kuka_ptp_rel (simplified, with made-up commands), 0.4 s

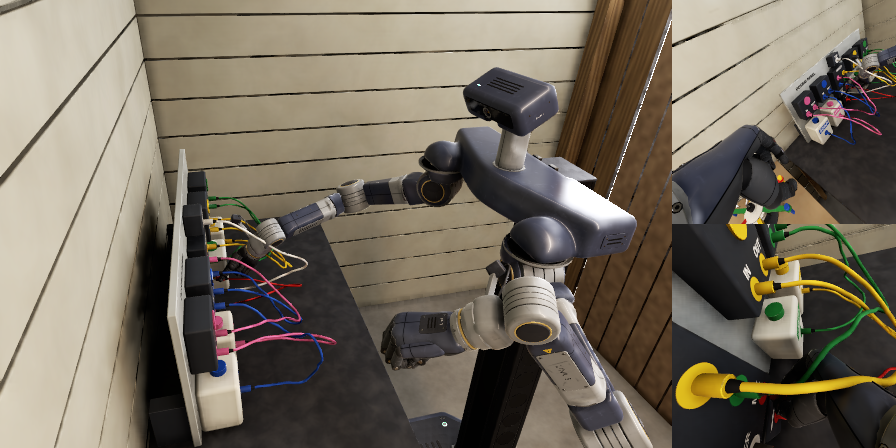R joints 45 66 -87 63 32 -62 151, 688 -367 132, 73 22 -65, -11 -90 -43, 3, tips 13 34 125, 16 60 126, 7 45 63, -10 43 56, -22 42 51. L joints 82 76 -38 100 103 -95 -5, 406 343 441, 12 -25 -96, -88 43 -22, 12, tips 15 -28 124, 16 -66 125, 6 -44 75, -10 -40 66, -21 -39 59. Torso joints 661. Base. Camera 659 848 1014, -23 -83 -51, -97 25 2

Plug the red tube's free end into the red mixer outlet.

R: PTP_REL {A1 -0.21, A2 0.04, A3 0.11, A4 -0.32, A5 0.06, A6 0.09, A7 -0.11}
R: GRIP(0.0)
R: SET_thumb({thumb_x 0.5, thumb_y 3.0, thumb_z -1.1})
R: SET_index({index_x 0.6, index_y -2.8, index_z -0.8})
L: GRIP(12.3)
